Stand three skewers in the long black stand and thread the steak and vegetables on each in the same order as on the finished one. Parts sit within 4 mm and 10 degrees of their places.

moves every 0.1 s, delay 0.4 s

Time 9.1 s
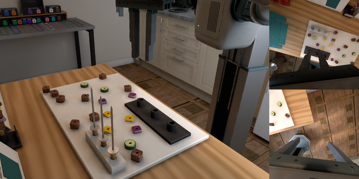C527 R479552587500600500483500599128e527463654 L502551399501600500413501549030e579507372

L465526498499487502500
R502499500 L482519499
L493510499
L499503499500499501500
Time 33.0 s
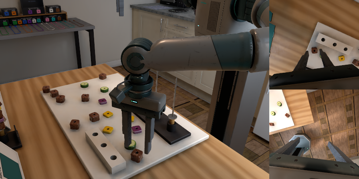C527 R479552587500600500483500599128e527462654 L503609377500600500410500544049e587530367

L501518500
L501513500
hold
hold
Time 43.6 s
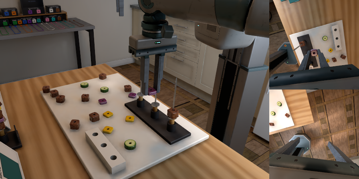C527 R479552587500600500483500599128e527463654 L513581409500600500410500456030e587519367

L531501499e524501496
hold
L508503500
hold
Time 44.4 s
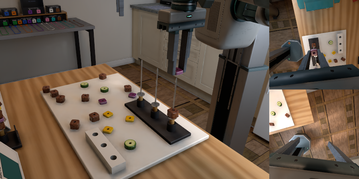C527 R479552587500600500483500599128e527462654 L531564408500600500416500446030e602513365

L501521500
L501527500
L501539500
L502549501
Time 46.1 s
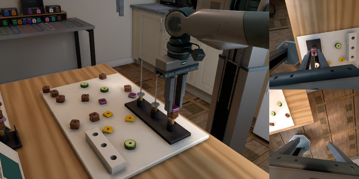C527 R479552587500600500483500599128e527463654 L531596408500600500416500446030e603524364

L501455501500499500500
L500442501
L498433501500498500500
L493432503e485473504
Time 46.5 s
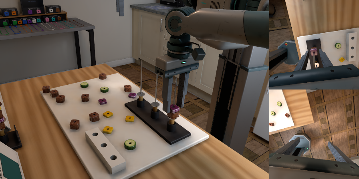C527 R479552587500600500483500599128e527463654 L531595408500600500416500446046e604524364

L480445506500498500500
L465463510500498500500
L452491513
L445513515500498500500
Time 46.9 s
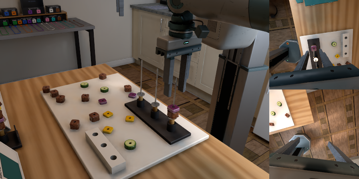C527 R479552587500600500483500599128e527463654 L531578408500600500417500445046e603519364

L443530515500498500500
L443537515
L444540515499498501500e447512519
L444542515499498501500
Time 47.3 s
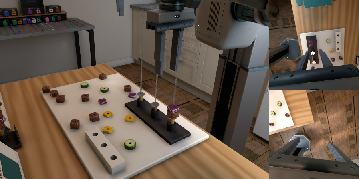C527 R479552587500600500483500599128e527462654 L521564411500600500418500443046e593512367

L445543514499498501500
L444543514500498501500
L444543514
L445543514500498502500
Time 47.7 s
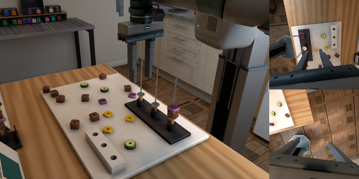C527 R479552587500600500483500599128e527462654 L503575415501600501419501441046e575515372

L446544514500498502500
L450544513
L462541509499499501500
L476536506499499501500
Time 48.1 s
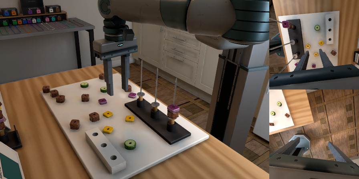C527 R479552587500600500483500599128e527463654 L484588420501600500420501439046e559521380

L489524502
hold
hold
hold
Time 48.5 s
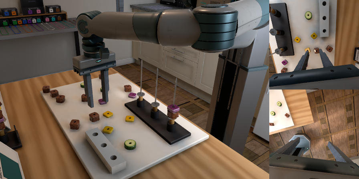C527 R479552587500600500483500599128e527463654 L468602425501600501422501438046e545528390

hold
hold
hold
hold
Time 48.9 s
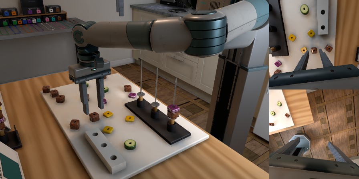C527 R479552587500600500483500599128e527463655 L465609425501600500422500437046e543531392

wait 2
L501506499500500500493
L501513499
L501519500
L501518500
L501512500
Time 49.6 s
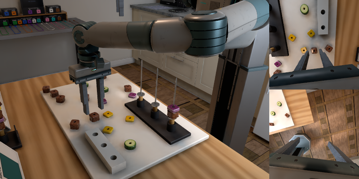C527 R479552587500600500483500599128e527463655 L465609425500600500422500437045e543531392

hold
hold
hold
hold
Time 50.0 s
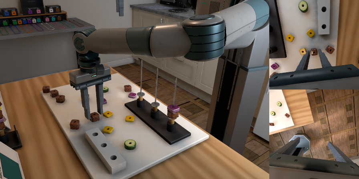C527 R479552587500600500483500599128e527463655 L464614425501600500422500437039e542534393

L501499500500500501488
hold
hold
hold
L503493499
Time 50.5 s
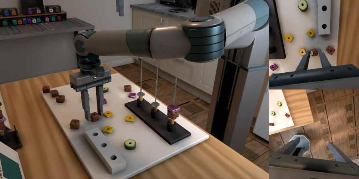C527 R479552587500600500483500599128e527463654 L465615425500600500422500437039e542535393

L506483499e502489497
L514470496
L527459493500501500500
L539453490500502500500
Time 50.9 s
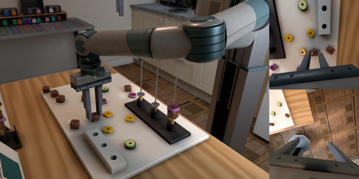C527 R479552587500600500483500599128e527463655 L464615425500600500422500437030e543535392

L548451488501503499500
L551452488
L552453487500502499500
L553454487500502499500
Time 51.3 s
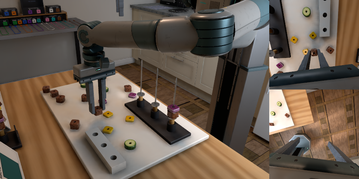C527 R479552587500600500483500599128e527462655 L469606424499600500422499438030e546530389

L552453487500503499500
L553453487
L553453487500503499500e544479482
L554454487
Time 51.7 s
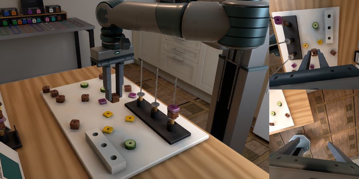C527 R479552587500600500483500599128e527463655 L485591420499600500420499440030e559523380

L556457487500503499500
L558462486
L561469485500503499500
L557477486
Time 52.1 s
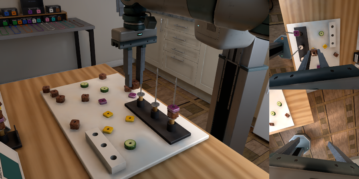C527 R479552587500600500483500599128e527463654 L502576415499600500418499442030e573516372

L549485488
L535492492
L520496496
hold
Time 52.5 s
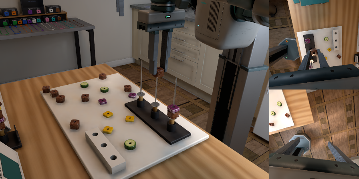C527 R479552587500600500483500599128e527463654 L520564411499600500417499445030e590512367

L503499500
hold
hold
L501505501
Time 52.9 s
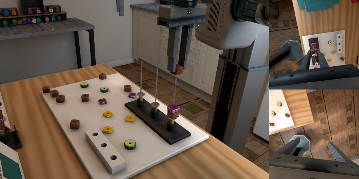C527 R479552587500600500483500599128e527463654 L531562408500600500416499445030e602513365

L501511501
L501519501
L501524500
L501534500e504511498
L501544500e505512498
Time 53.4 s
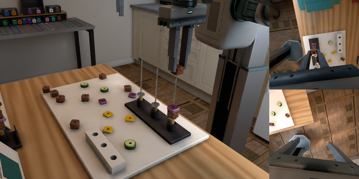C527 R479552587500600500483500599128e527463654 L531562408500600500416500445030e602513365

L502551501
L502552501
L501542501
L501530501
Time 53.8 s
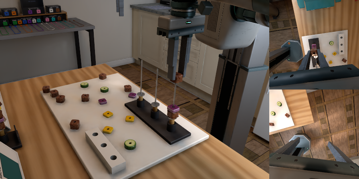C527 R479552587500600500483500599128e527463654 L531570408500600500416500445030e603516365

L501516501
hold
hold
L501499500
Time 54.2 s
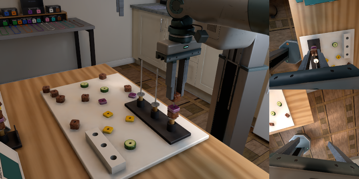C527 R479552587500600500483500599128e527463654 L531586408500600500416500445030e604521364

hold
hold
L501498500500500500516
L501496501
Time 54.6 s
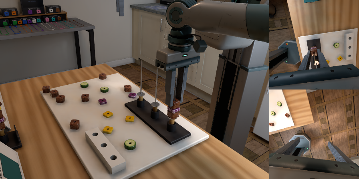C527 R479552587500600500483500599128e527463654 L531590408500600500416500445030e604523364

L500487501
L499475502
L491460505500494500500
L482450509500488500500
L473444514500482500500e465474507
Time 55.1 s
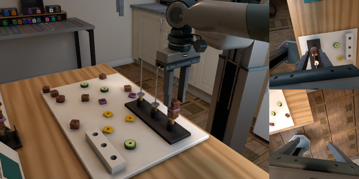C527 R479552587500600500483500599128e527463654 L531590408500600500416500445046e604522364

L467445517500479500500
L460456521500478500500
L456473523500477500500
L457502523500477500500
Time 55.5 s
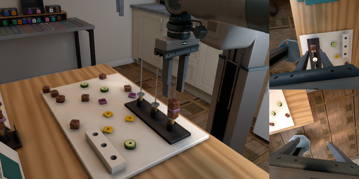C527 R479552587500600500483500599128e527463654 L529580409500600500419500441046e601519365

L462529520500477500500
L469550516500477501500
L475559513500477501500e472522509
L478563511500477501500e476524508
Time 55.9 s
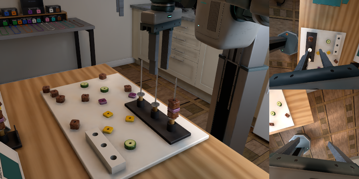C527 R479552587500600500483500599128e527462654 L517565415500600500436500423046e586511368

L480564511500477501500e476525509
L481564510500478501500
L482562509500479501500
L487553507500485501500
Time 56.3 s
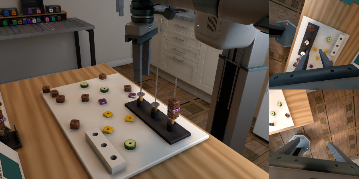C527 R479552587500600500483500599128e527462654 L505577421501600500458500409046e574515372

L493541504500491501500
L498524502
hold
L501503500
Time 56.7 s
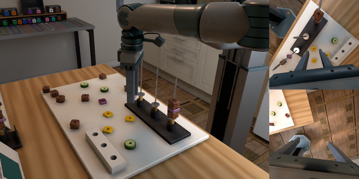C527 R479552587500600500483500599128e527463654 L498598424501600500482500402046e567523375

hold
hold
hold
L501509500
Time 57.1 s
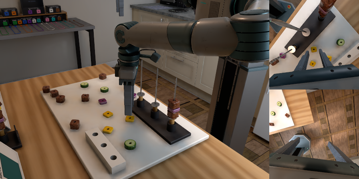C527 R479552587500600500483500599128e527463654 L496608425500600500490500401046e565529376

L501518500
L501525500
L500525500
L501518500
hold
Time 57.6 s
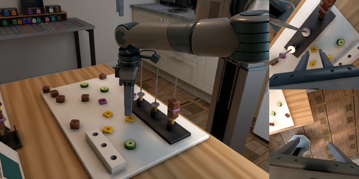C527 R479552587500600500483500599128e527463654 L496609425500600500490500401046e565529376

hold
hold
hold
L501499500500500500483
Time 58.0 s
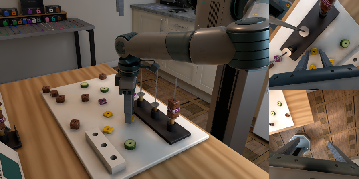C527 R479552587500600500483500599128e527463654 L496617425500600500490500401046e564533377

hold
hold
hold
L501493500
L501481500
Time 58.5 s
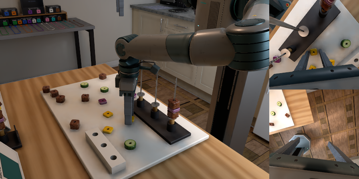C527 R479552587500600500483500599128e527463654 L496618425500600500490500401046e564534377

L503465499500505500500e503481497
L506452498500513500500e505473496
L512444496500519500500
L517442493500523500500
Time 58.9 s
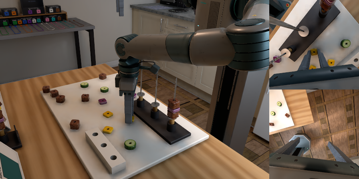C527 R479552587500600500483500599128e527463654 L496617425500600500490500401030e564534377

L523443490500524500500
L528446487500525500500
L532448485500525500500
L536451484500525499500
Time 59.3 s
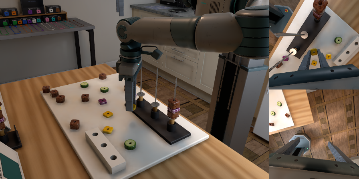C527 R479552587500600500483500599128e527463654 L498602424500600500476500403030e566526375

L538452483500525499500
L539454483500525499500
L540456482500525499500e537486491
L542459481500524499500e540489491
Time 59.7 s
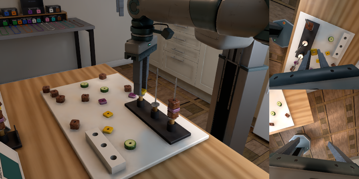C527 R479552587500600500483500599128e527463654 L506585420499600500450500413030e575519371

L541468481500521500500e539492493
L537481483500516500500
L528492488500510500500
L517498493500505499500
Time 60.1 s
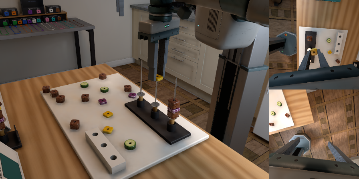C527 R479552587500600500483500599128e527463654 L519570414500600500428500431030e588514368

hold
hold
hold
hold
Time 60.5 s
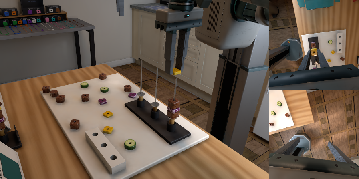C527 R479552587500600500483500599128e527462654 L530564409499600500417500445030e601513365

hold
hold
hold
hold
L501499501
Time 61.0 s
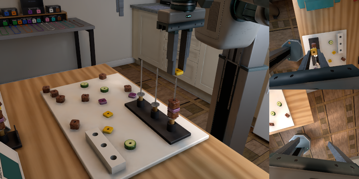C527 R479552587500600500483500599128e527462654 L531564409500600500416500445030e602513365

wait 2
L501506501
L500513501
L501522501
L501529501
L501540500
L501548501
